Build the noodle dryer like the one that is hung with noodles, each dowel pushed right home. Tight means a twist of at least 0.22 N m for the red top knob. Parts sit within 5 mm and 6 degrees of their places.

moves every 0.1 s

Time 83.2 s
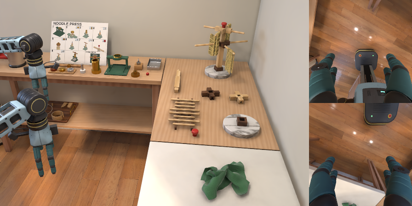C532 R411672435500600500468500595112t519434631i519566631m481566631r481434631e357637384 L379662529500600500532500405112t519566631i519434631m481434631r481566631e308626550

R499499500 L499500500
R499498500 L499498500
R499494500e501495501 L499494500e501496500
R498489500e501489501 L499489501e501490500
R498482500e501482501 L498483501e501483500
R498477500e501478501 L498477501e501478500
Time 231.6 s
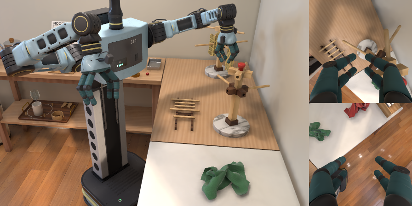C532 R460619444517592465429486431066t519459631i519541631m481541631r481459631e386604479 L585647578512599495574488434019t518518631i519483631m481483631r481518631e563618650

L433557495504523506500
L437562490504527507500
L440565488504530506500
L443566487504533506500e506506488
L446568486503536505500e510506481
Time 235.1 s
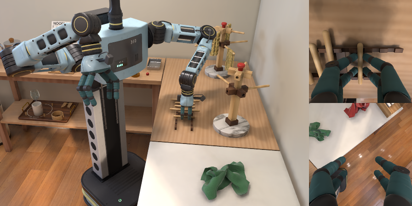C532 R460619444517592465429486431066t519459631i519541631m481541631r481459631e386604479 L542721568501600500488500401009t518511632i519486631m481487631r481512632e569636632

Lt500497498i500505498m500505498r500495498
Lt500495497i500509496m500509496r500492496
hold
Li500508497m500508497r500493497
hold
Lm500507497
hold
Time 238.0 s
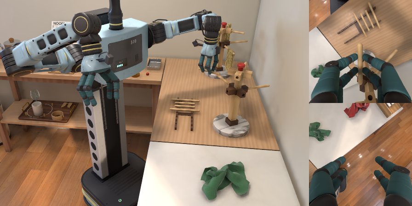C532 R460619444517592465429486431066t519459631i519541631m481541631r481459631e386604479 L565652567500600500557500582008t518511630i519487631m481488631r481512631e567617641

L513487498500482500500
L509494498
L505498499
hold
hold
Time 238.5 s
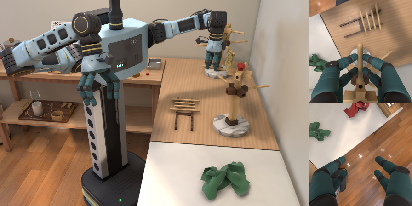C532 R460619444517592465429486431066t519459631i519541631m481541631r481459631e386604479 L569649566500600500543500590008t518511631i519487630m481488631r481512631e568616639

hold
L502500501500503500500
L506499502500505501500
L511499499e501497495
L516498495501502502500e502494491
L518496492502501503500
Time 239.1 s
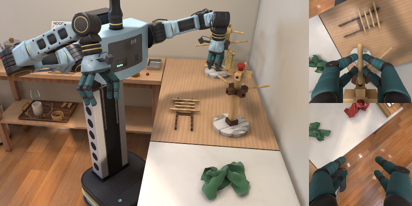C532 R460619444517592465429486431066t519459631i519541631m481541631r481459631e385604479 L572649566499600501547500588008t518511631i519487630m481488631r481512631e568615638

L518495491503500504500
L517496491502500503500
L516498492
L515499493
L514500494
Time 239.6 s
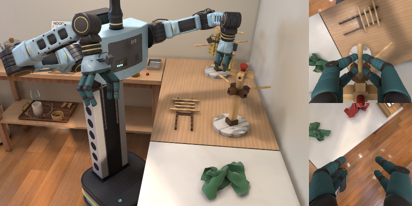C532 R460619444517592465429486431066t519459631i519541631m481541631r481459631e385604479 L579648562494600503547500588008t518511631i519487630m481488631r481512631e569614632

L512500495
L509500496
L505500497
hold
hold
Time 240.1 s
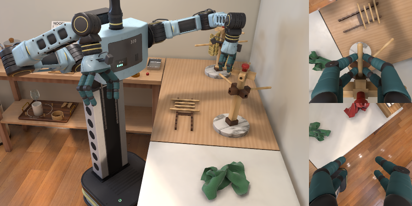C532 R460619444517592465429486431066t519459631i519541631m481541631r481459631e385604479 L583648560495600503547500588008t518511631i519487630m481488631r481512631e569613630

hold
hold
L497501502499500499500
L493502504498499498500
L491502504498498497500
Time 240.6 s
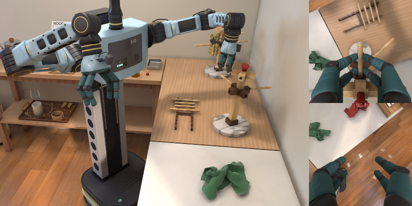C532 R460619444517592465429486431066t519459631i519541631m481541631r481459631e385604479 L582648560496600503547500588008t518511631i519487630m481488631r481512631e569614631

L490502504498498497500
L493501503499498498500
L495501501500498499500t500497499i500505498m500506498r500494498
L497500500500498500500t500499499i500502499m500502499r500498499
L498498500t500501500i500499500m500499500r500501500
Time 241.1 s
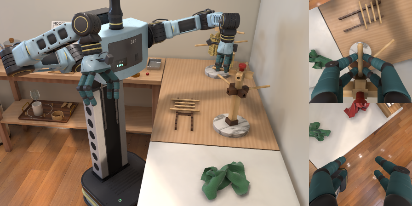C532 R460619444517592465429486431066t519459631i519541631m481541631r481459631e385604479 L580649561499600501544500590008t518512631i519487630m481488631r481512631e569614633

L499490501t500503500i500497500m500497500r500503500
L500479501499500499500t500505500i500495500m500495500r500505500
L503466501496501492500t500509500i500492500m500492500r500508500
L507456502493504485500t500507500i500494500m500494500
L511447507492512483500
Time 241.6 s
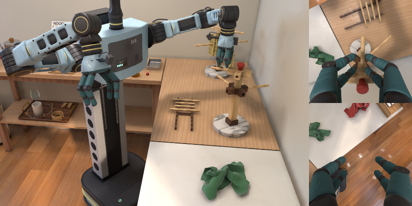C532 R460619444517592465429486431066t519459631i519541631m481541631r481459631e385604479 L581640560505600498545500589023t518520631i519480631m481481631r481519631e568612633

L514442512493519485500
L513447513496518490500
L511457511498513495500e496484499
L507474507e497487498
L503486503
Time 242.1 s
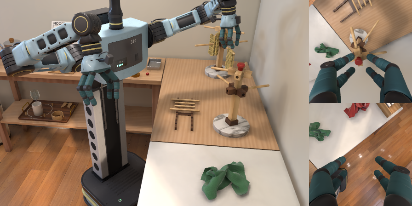C532 R460619444517592465429486431066t519459631i519541631m481541631r481459631e385604479 L586620564517598489562498579026t518521631i519479631m481479631r481521631e567606635

hold
hold
hold
hold
hold
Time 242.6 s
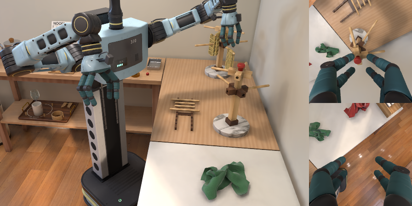C532 R460619444517592465429486431066t519459631i519541631m481541631r481459631e385604479 L587619564517598489562498578026t518521631i519479631m481479631r481521631e566605635

B499500502
B497501510
B493502523
B488502538
B483503552
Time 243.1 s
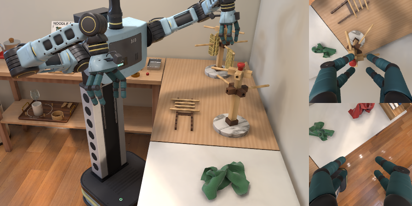C532 R468619446519592466434486426066t519459631i519541631m481541631r481459631e391604478 L586619575518598490557498582026t518521631i519479631m481479631r481521631e562605645

B480504563
B478504570
B477504573
B477504574
B478504572
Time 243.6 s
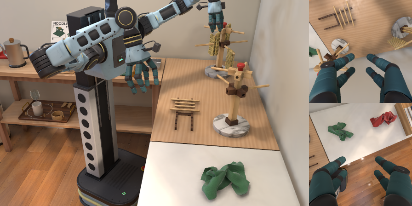C532 R496619466527592472454486412066t519459631i519541631m481541631r481459631e414604477 L578619620520598494535498594026t518521631i519479631m481479631r481521631e537605681

B479503567
B482503558
B485503547
B490503533
B495501518
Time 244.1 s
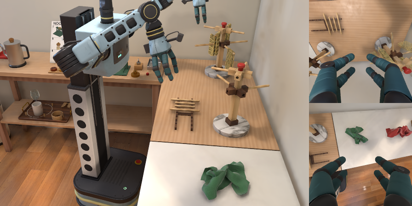C532 R514619485532592477473486405066t519459631i519541631m481541631r481459631e431604479 L564619652521598498516498599026t518521631i519479631m481479631r481521631e512605704

B499500509
B503499513
B508498527
B512496543
B514495555
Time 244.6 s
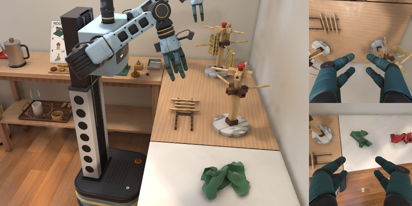C532 R526619490534592480481486403066t519459631i519541631m481541631r481459631e444604478 L562619661521598500507498600026t518521631i519479631m481479631r481521631e506605708

B516495564
B518495571
B519495574
B519495574
B518495570
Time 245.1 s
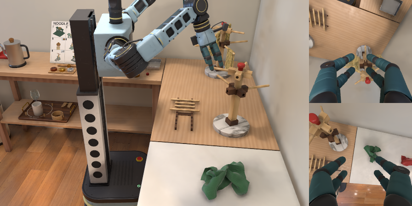C532 R561619514537592490506486401066t519459631i519541631m481541631r481459631e485604481 L553619688520598506482498598026t518521631i519479631m481479631r481521631e486605719

B516495564
B514496554
B511497541
B507498527
B503499512
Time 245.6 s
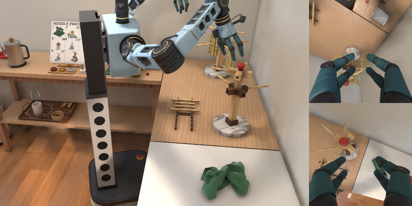C532 R582619535539592496524486404066t519459631i519541631m481541631r481459631e512604489 L542619705519598509464498593026t518521631i519479631m481479631r481521631e471605724

hold
hold
B500500501
hold
hold
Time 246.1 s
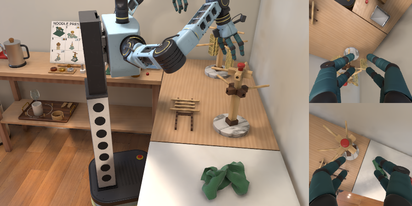C532 R582619536539592497524486404066t519459631i519541631m481541631r481459631e513604489 L541619706519598509464498593026t518521631i519479631m481479631r481521631e470605724

hold
hold
hold
hold
hold
hold
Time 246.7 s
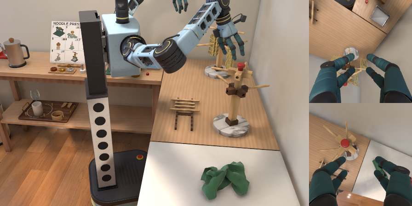C532 R582619536539592497524486404066t519459631i519541631m481541631r481459631e513604489 L541619706519598509464498593026t518521631i519479631m481479631r481521631e470605724

R493505508500501501500t500505500i500494500m500494500r500506500
R485512518500502503500t500511500i500488500m500488500r500512500
R472524533501502505500t500511500i500488500m500488500r500512500
R462535544501502507500t500512500i500488500m500488500r500512500
R455546550501501508500t500513500i500488500m500488500r500512500
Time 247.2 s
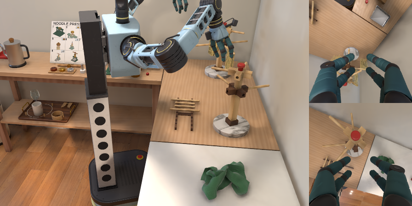C532 R573627547534594496523488403040t519472632i519528631m481529631r481472631e514604490 L541619706518598509464498593026t518521631i519479631m481479631r481521631e470605724

R453554551501500510500t500512500i500488500m500488500r500512500e510497507
R453561548502500511500t500504499i500494499m500494499r500506499e512497509
R456566545502501511500t500513496i500481494m500481494r500519494e516497512
R458571541503503512500t500504499i500495499m500496499r500504499e520499515
R462575538503505512500t500512496i500484494m500484494r500516494e526501521
